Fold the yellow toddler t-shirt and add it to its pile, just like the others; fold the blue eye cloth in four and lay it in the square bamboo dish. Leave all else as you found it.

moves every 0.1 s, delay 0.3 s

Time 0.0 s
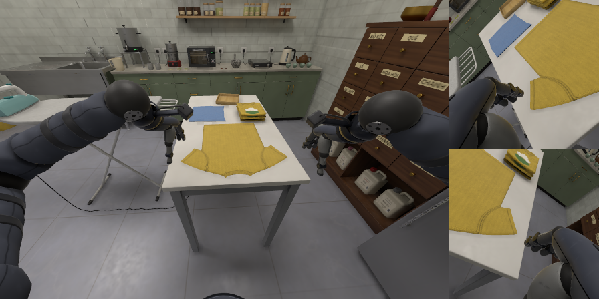C541 R569581332500600500510500600096t515488623i521606624m504606625r487607622l472604602e628566267 L462580344500600500490500400096t515512623i521394624m504394625r487393622l472396602e387561297 E505539

hold
E490503
E466511
E433521
E401532
E378539
E371541
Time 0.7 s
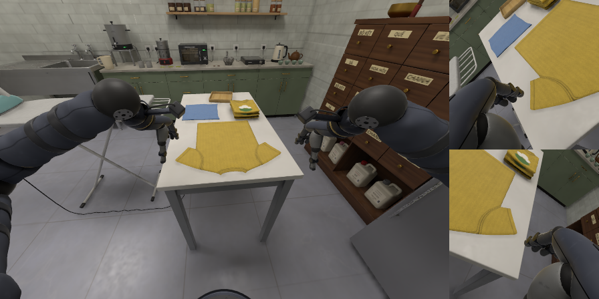C542 R561581337500600500503500600096t515488623i521606624m504606625r487607622l472604602e625565277 L453580341500600500498500400096t515512623i521394624m504394625r487393622l472396602e382561288 E501540

E381538
E407529
E443518
hold
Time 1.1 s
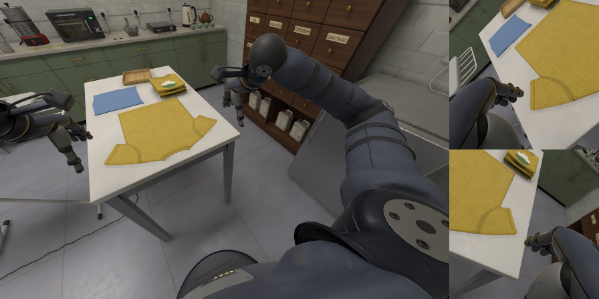C551 R500577354500600500454500589096t515488623i521606624m504606625r487607622l472604602e585562332 L404576305500600500546500411096t515512623i521394624m504394625r487393622l472396602e367557225 E472550

hold
hold
hold
hold
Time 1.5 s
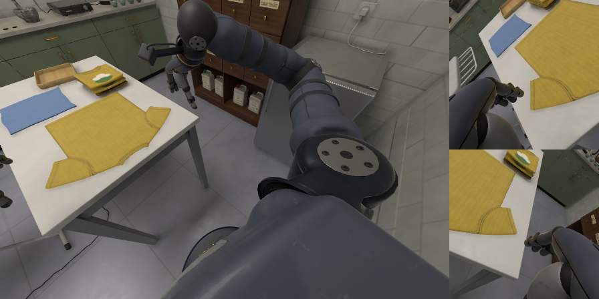C556 R468575350500600500433500574096t515488623i521606624m504606625r487607622l472604602e556560351 L388574279500600500567500426096t515512623i521394624m504394625r487393622l472396602e373555192 E457554

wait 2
R500496500e500496500 L500496500e500496500
R500489500e500489500 L500489500e500489500
R500482500e500482500 L500482500e500482500
R500476499e499478500 L501476499e500478501
R500472499e498476500 L501472500e500476502
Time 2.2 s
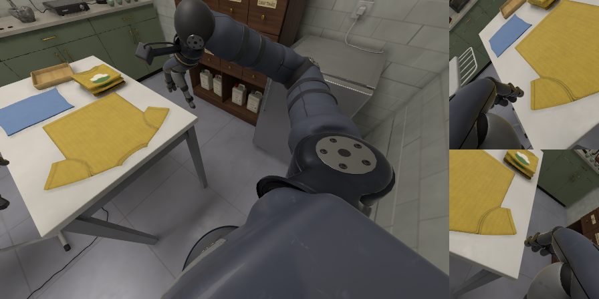C556 R467575350500600500433500574096t515488623i521606624m504606625r487607622l472604602e555561351 L387574278500600500568500426096t515512623i521394624m504394625r487393622l472396602e373556191 E457554

R500473500e499476500 L500474500e500476501
R500476500e500477500 L500476500e500476500
R500478500e501477500 L500478500e500477500
R500478500e501478500 L500478500e500478500
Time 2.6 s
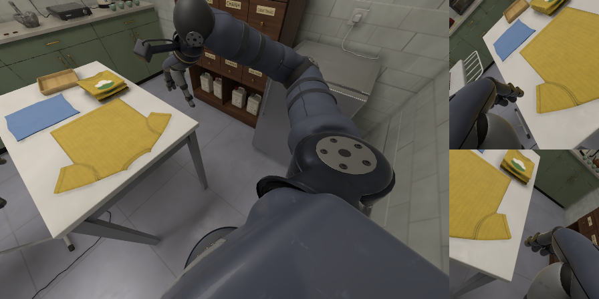C556 R467574350500600500433500574096t515488623i521606624m504606625r487607622l472604602e555561351 L388572279500600500568500426096t515512623i521394624m504394625r487393622l472396602e373556192 E457554

R501478500e500477499 L500478500e501478500
R500478500e500477500 L500477500e500477500
R500480500e500479500 L500480500e500479500
R500484500e501483500 L500484500e500483499
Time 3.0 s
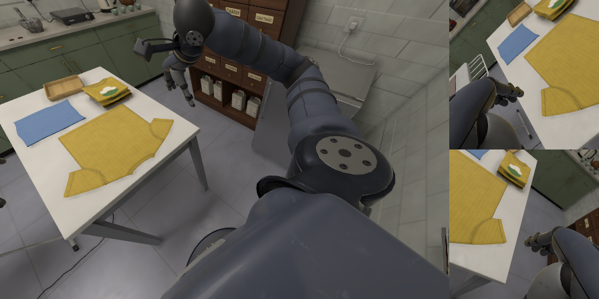C556 R467574350500600500433500574096t515488623i521606624m504606625r487607622l472604602e555561351 L387573278500600500568500426096t515512623i521394624m504394625r487393622l472396602e373556192 E457554

R500490500e502487499 L500490500e500487498
hold
hold
hold
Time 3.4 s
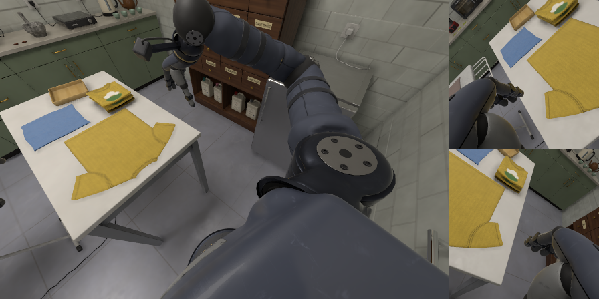C556 R467574350500600500433500574096t515488623i521606624m504606625r487607622l472604602e555560351 L387573279500600500568500426096t515512623i521394624m504394625r487393622l472396602e373555192 E457554

hold
hold
R500499499
R498499497
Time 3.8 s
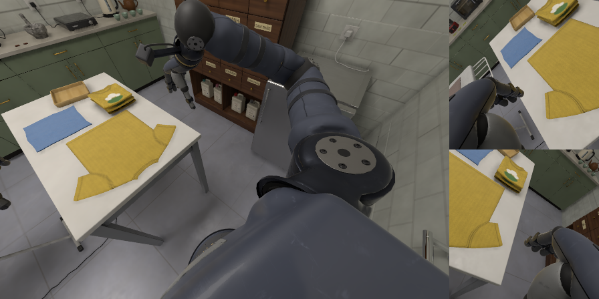C556 R467576350500600500433500574096t515488623i521606624m504606625r487607622l472604602e555560351 L387574278500600500567500426096t515512623i521394624m504394625r487393622l472396602e373556191 E457554

R493499493500498501500e495495501
R487498488500497502500e493491502
R482498483500496503500e489486502
R478498477499495503500e486483503
R477498472499494503500e485481502
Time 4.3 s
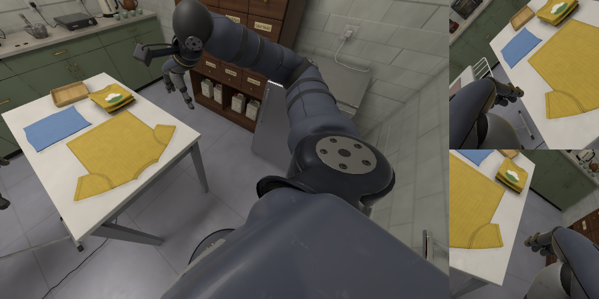C556 R466575349499600500432500573096t515488623i521606624m504606625r487607622l472604602e554559351 L387574278500600500568500426096t515512623i521394624m504394625r487393622l472396602e373556191 E457554

R476499469499493503500e482477501
R477500467500494503500e483471500
R480502466500494502500e483468498
R483504467499495501500e483463495
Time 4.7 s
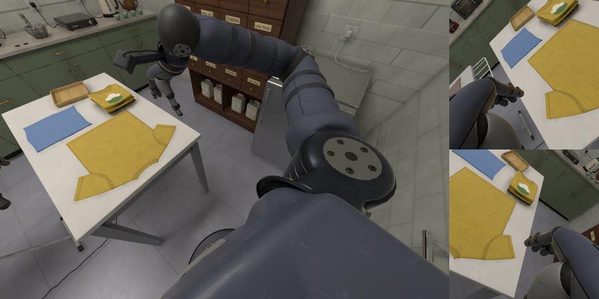C556 R457575340496600499427497568096t515488623i521606624m504606625r487607622l472604602e549553352 L387575279500600500567500426096t515512623i521394624m504394625r487393622l472396602e373556191 E457554

R487508469499496499500e483459492
R492509474e486458489
R497510480500500498500e490458487
R501511486500502498500e492458484
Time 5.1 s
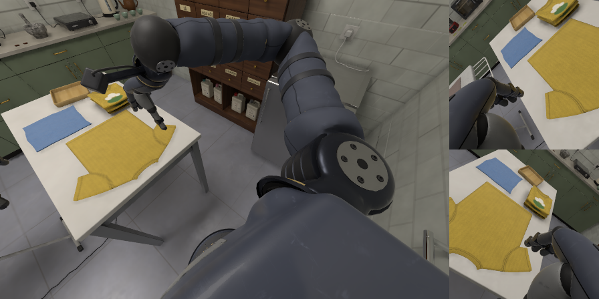C556 R448575325493600498421496561096t515488623i521606624m504606625r487607622l472604602e541539351 L387574279500600500568500426096t515512623i521394624m504394625r487393622l472396602e373555192 E457554

R505511493500503497500e495459481
R508510498500505497500e497462479
R509508503501506498500e499465479
R510505506501507499500e500469479
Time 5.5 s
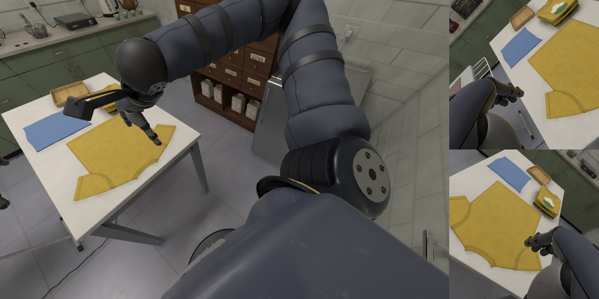C556 R446580317496600498421498561096t515488623i521606624m504606625r487607622l472604602e535521346 L387574279500600500568500426096t515512623i521394624m504394625r487393622l472396602e373556192 E457554

R510503508501507499500e502473481
R509502509501506499500e502478483
R508501509501505499500e502483486
R506501506500504500500e501488489
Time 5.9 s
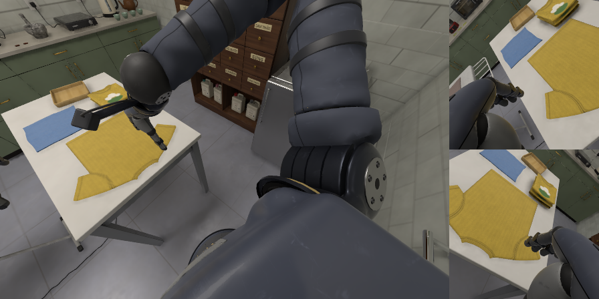C556 R449584317499600499426500568096t515488623i521606624m504606625r487607622l472604602e535505337 L387574279500600500568500426096t515512623i521394624m504394625r487393622l472396602e373555192 E457554

R503500504500503500500e501494494
Re500498497
hold
hold
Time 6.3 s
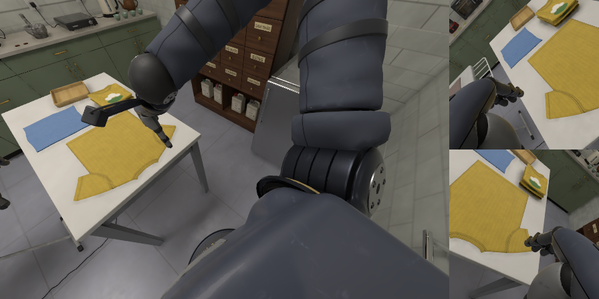C556 R453585321500600500432500573096t515488623i521606624m504606625r487607622l472604602e536498331 L387574279500600500567500426096t515512623i521394624m504394625r487393622l472396602e373556192 E457554

hold
E508501
E531502
E564504
E597506
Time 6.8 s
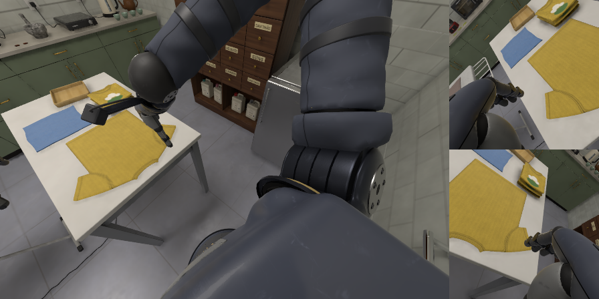C556 R453584321500600500433500574096t515488623i521606624m504606625r487607622l472604602e536497330 L387574279500600500568500426096t515512623i521394624m504394625r487393622l472396602e373555192 E457554

E618508
E621508
E607508
E576505
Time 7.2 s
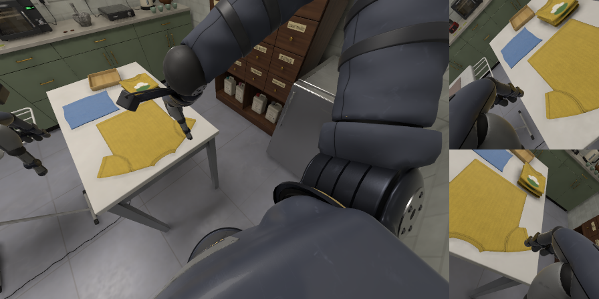C557 R474584329500600500450500587096t515488623i521606624m504606625r487607622l472604602e557497320 L401574302500600500550500413096t515512623i521394624m504394625r487393622l472396602e368555220 E469555

hold
hold
hold
hold
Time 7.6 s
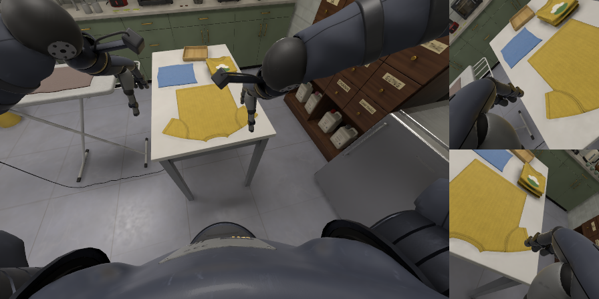C559 R522583331500600500495500600096t515488623i521606624m504606625r487607622l472604602e592496285 L445573339500600500505500400096t515512623i521394624m504394625r487393622l472396602e378554281 E496557

hold
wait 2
B500500498
B502500492
B504500482
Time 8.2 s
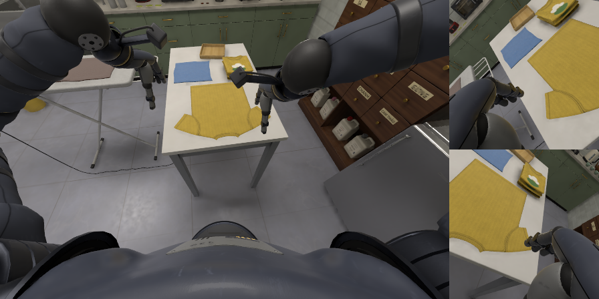C559 R529583329500600500501500600096t515488623i521606624m504606625r487607622l472604602e595496279 L452573343500600500499500400096t515512623i521394624m504394625r487393622l472396602e382554289 E500557

B505500472
R502501500 B506500464
L502500500 B508500456
B510500448
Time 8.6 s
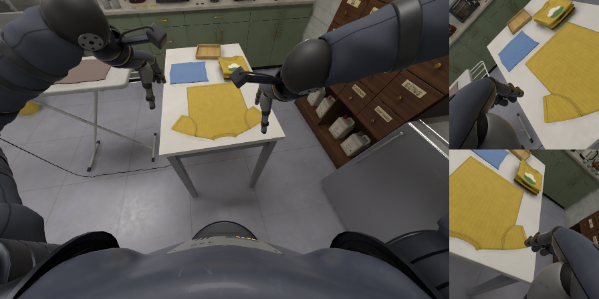C559 R529583329500600500501500600096t515488623i521606624m504606625r487607622l472604602e595496280 L452573343500600500499500400096t515512623i521394624m504394625r487393622l472396602e381554288 E500557

B512499440
R501500501 L501500501 B513499434
L502500501 B514499430
B514499426
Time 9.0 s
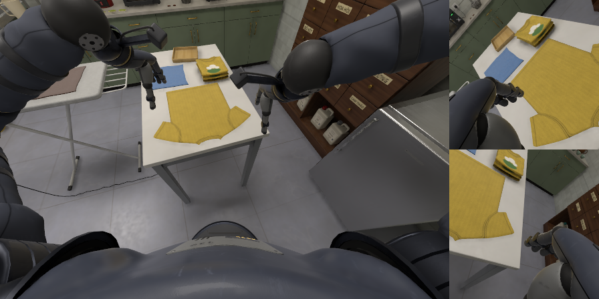C559 R529583329500600500501500600096t515488623i521606624m504606625r487607622l472604602e594496281 L452573343500600500499500400096t515512623i521394624m504394625r487393622l472396602e380554286 E500557

B515499422
B515499419
R501500499 B516499417
B516499417
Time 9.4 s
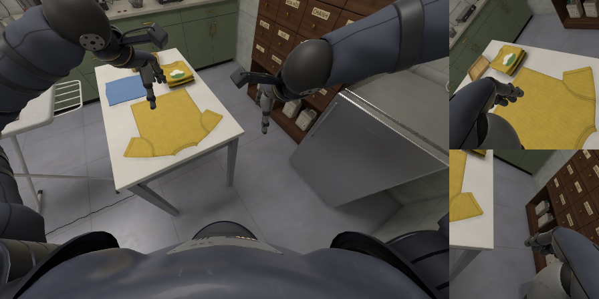C559 R529583329500600500501500600096t515488623i521606624m504606625r487607622l472604602e594496281 L452573343500600500499500400096t515512623i521394624m504394625r487393622l472396602e380554285 E500557

R501500500 B516499418
B515499420
B515499423
B514499427
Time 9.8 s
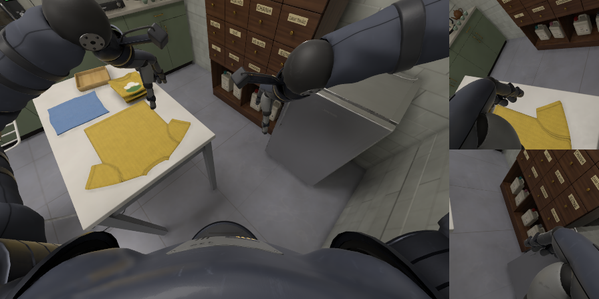C559 R529583329500600500501500600096t515488623i521606624m504606625r487607622l472604602e594496281 L452573343500600500499500400096t515512623i521394624m504394625r487393622l472396602e380554285 E500557

B513499431
B512499437
B511499445
B509499453
